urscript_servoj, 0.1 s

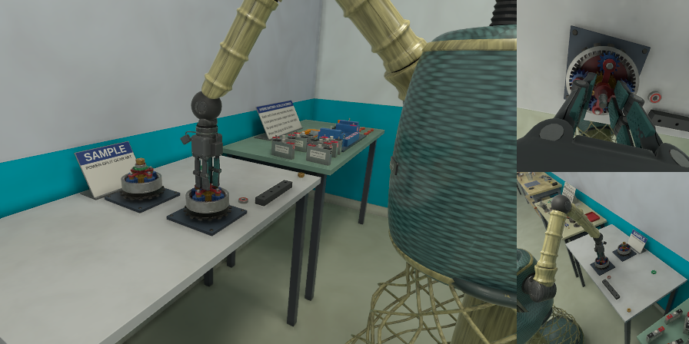R joints 140 -8 1 111 11 -28 21, 693 -161 121, 1 -1 -100, -42 -91 0, 32. Torso joints 634. Base. Camera 385 744 483, 15 -93 -33, -98 -17 3
servoj([2.4498, -0.1438, 0.0168, 1.9454, 0.1937, -0.4973, 0.3664])
rq_move(182)
set_torso([0.634])
set_base([0.000, 0.000, 0.0000])

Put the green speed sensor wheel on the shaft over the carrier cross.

servoj([2.4844, -0.1444, 0.0160, 1.9459, 0.1911, -0.5314, 0.3682])
set_base([0.000, 0.000, -0.0002])
